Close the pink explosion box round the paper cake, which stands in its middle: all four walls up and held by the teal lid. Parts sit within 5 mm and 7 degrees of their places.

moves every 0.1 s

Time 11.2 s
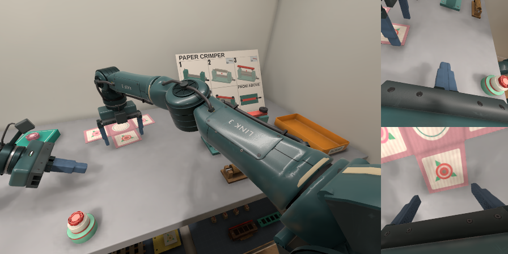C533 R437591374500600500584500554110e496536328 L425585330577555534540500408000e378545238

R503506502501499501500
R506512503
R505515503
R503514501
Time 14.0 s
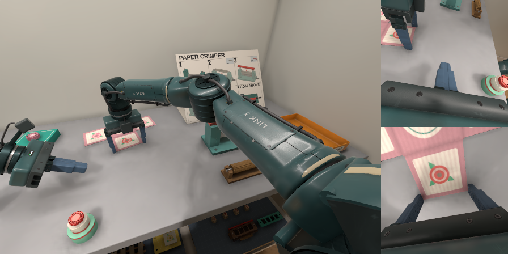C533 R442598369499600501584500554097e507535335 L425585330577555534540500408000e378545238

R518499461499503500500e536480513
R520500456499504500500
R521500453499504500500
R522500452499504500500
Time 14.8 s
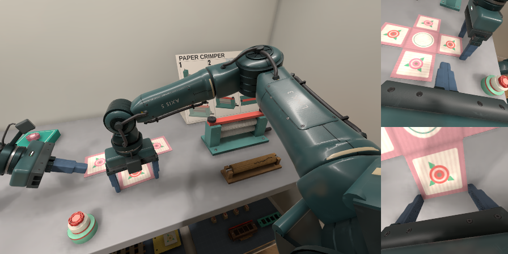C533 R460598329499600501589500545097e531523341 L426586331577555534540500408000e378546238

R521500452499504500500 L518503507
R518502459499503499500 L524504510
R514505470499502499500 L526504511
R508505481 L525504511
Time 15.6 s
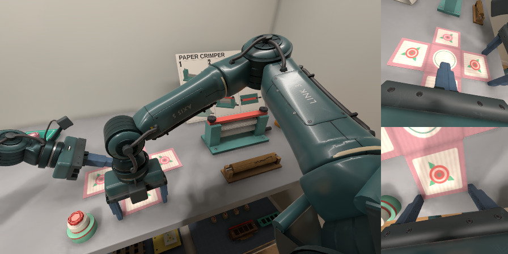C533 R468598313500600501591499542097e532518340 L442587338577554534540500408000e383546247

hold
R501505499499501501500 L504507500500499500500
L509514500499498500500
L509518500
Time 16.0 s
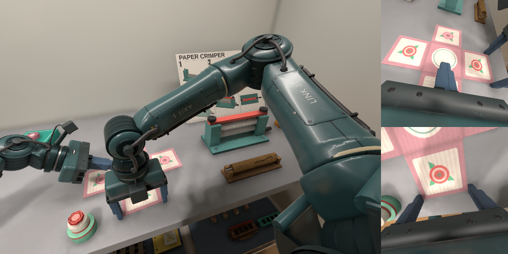C533 R468598313500600502591499541097e533518340 L444591338577554535542499409000e383547248

R501505499499501500497 L505517500500499501500
L503514500
R500504500 L501509500
R500500501498499500500
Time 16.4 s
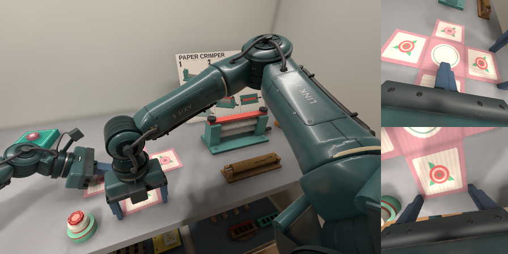C533 R468598313500600501591499541097e532518340 L445596338576554536542500409000e384550248

R499494502498498500500
R498485504
R496478506499499500500
R495475510498500499500
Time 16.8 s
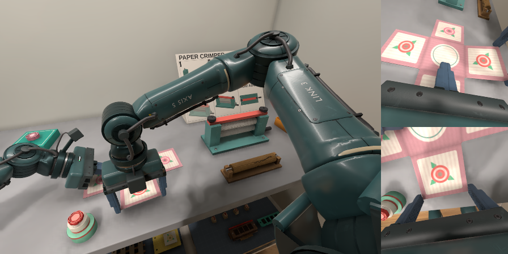C533 R467592314501600499590500543097e534517340 L445596338576554536542500409000e384550248

R493474515498500499500e503489497
R491476519498500499500
R489480523498500499500
R487485526497500499500
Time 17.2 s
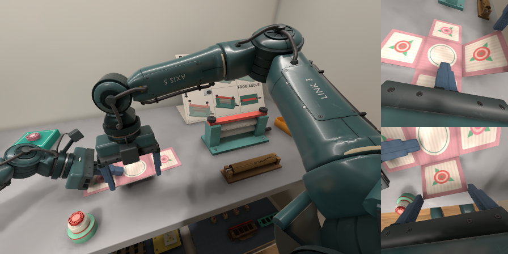C533 R463581322503600494590500543097e535515339 L445596338576554536542500409000e384550248

R486490529497500499500
R486496530498500499500 L500503500
R486502530499500499500
R487508529498500499500
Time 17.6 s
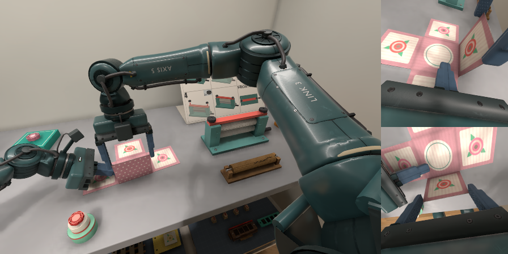C533 R457578335505599490590500543097e530517339 L445596338576554536542500409000e384550248

R488513528498500499500
R489517524498500499500
R491519520498500499500
R493518516498500500500
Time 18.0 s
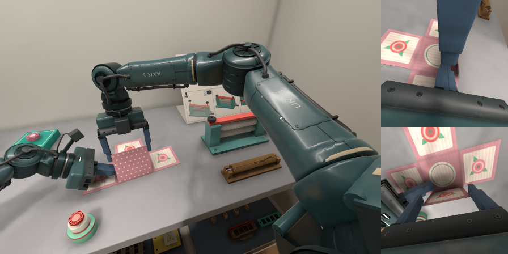C533 R453583344507599486591500542097e523522339 L445596338576554536542500409000e384550248

R495517511
R497514507499499500500
R499512503
R500509501
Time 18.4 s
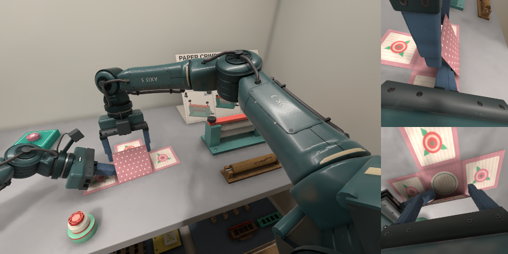C533 R451586347506599485591501542097e520525339 L445596338576554536542500409000e384550248

R501506499500500499510
R501505498500500499507
hold
hold
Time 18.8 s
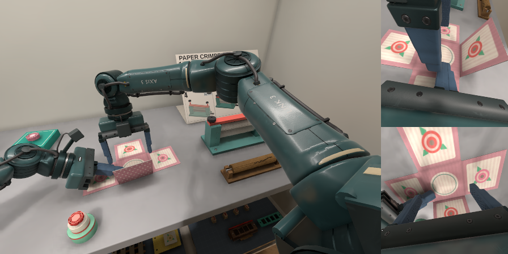C533 R452588347507599485591500542104e520526339 L445596338576554536542500409000e384550248

R499499503
R492493518503500502500
R484489534506500503500
R481497541507500503500
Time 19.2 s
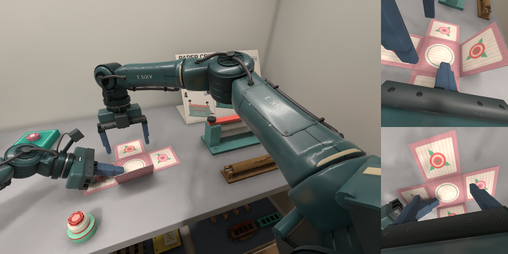C533 R447585357504599490591500542104e516526338 L445596338576554536542500409000e384550248

R481510542507500503506
R481518541507500503500
R482519538507500503500
R488513525505500502500
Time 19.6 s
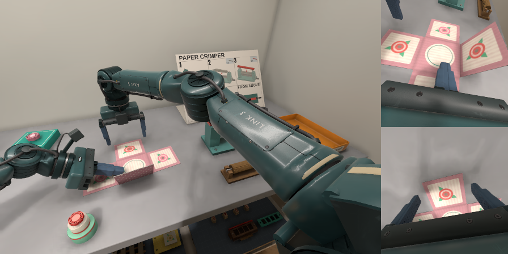C533 R440591372500600498591500542110e503533333 L445596338576554536542500409000e384550248

hold
hold
hold
R497506504500499500500
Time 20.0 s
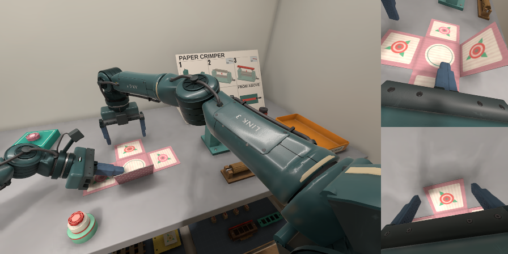C533 R439592374500600500591500542110e501535332 L445596338576554536542500409000e384550248

R496512507500498500500
R496515505
R498514504
R499511502
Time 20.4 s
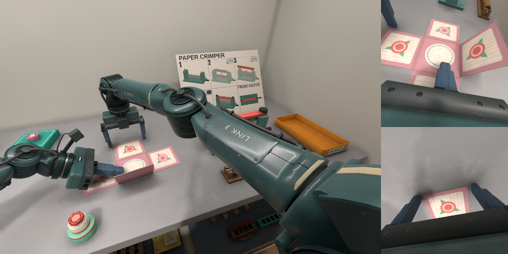C533 R438598376500600500590500544110e495540328 L445596338576554536542500409000e384550248

R499507501
hold
R499504500500500500497
hold
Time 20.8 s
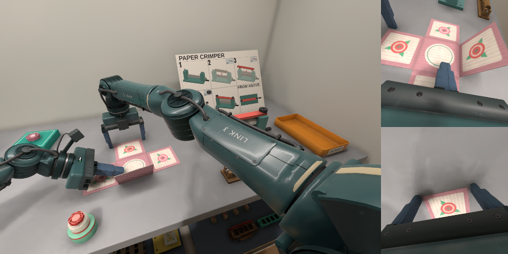C533 R437598376500600501590500544107e494541327 L445596338576554536542500409000e384550248

R500504501500500501497
hold
R499504500499499500497
hold
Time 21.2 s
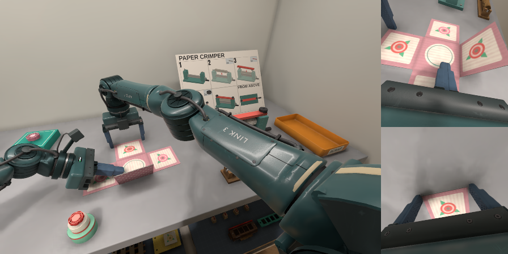C533 R438598377500600500590500544102e494541327 L445596338576554536542500409000e384550248

R499504500500500501497
hold
R499504500500500500497
R499504500499500500500
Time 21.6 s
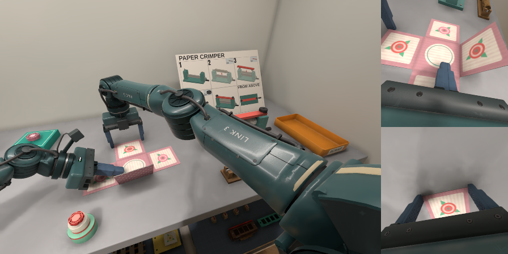C533 R437598377500600501590500544097e494541328 L445596338576554536542500409000e384550248

R500504500499500500497
hold
R500504500500500501497
R500499500500500501497
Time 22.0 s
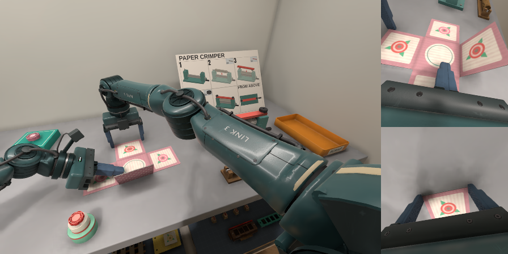C533 R438598377500600501590500544097e495541328 L445596338576554536542500409000e384550248

R500494499
R501484498501500501497
R502477495
R504474491501500501500
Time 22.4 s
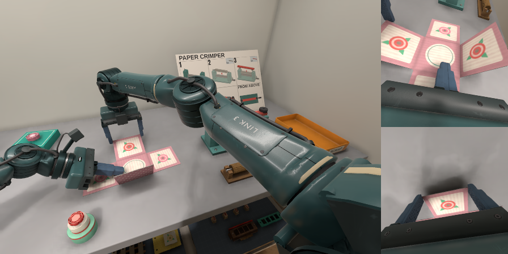C533 R438592375499600502590500544097e499535331 L445596338576554536542500409000e384550248

R506474487501499501500
R508476482501500502500e529473510
R510480478501500502500
R513485474501500501500
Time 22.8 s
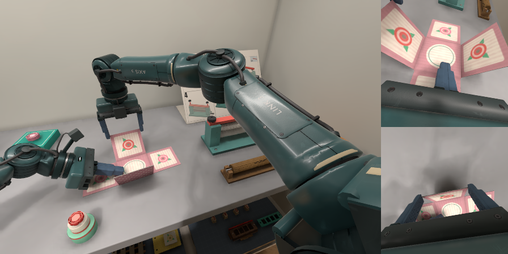C533 R442580367496600506590501543097e512524335 L445596338576554536542500409000e384550248

R514490472501499500500
R514497470501499500500
R514503470501500500500
R514510472501500500500
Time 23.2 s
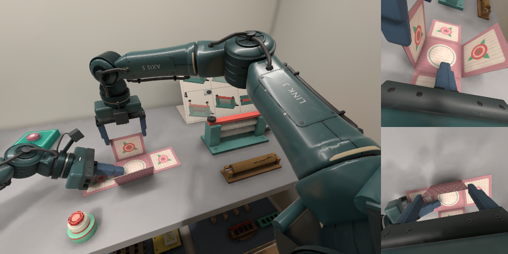C533 R448578355494599510590501544097e523517337 L445596338576554536542500409000e384550248

R513514474
R512516477500500499500
R510517482501500500500
R508517486501500500500
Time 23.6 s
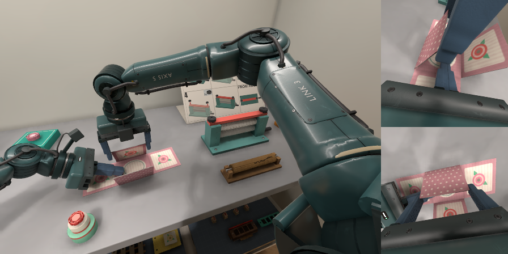C533 R452582346494599512589500545097e529516338 L445596338576554536542500409000e384550248

R506516491501501500500
R503513495
R502510498
R501507500
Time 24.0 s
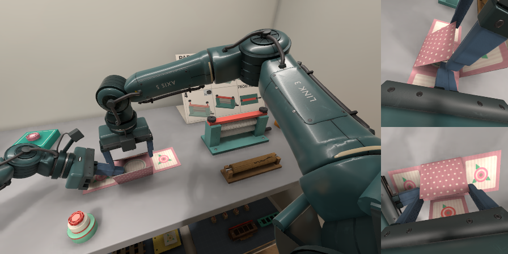C533 R454587342494599513590500544097e530516339 L445596338576554536542500409000e384550248

R500504501500500500510
R500503502500500501507
R499502502
hold
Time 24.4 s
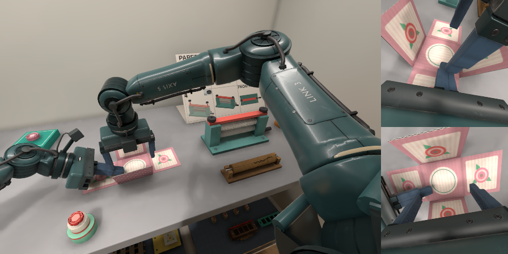C533 R454588342493599513590500544104e531517339 L445596338576554536542500409000e384550248

R500499502500499500500
R506496508500492498500
R513493516500484497506
R521492522499473496500
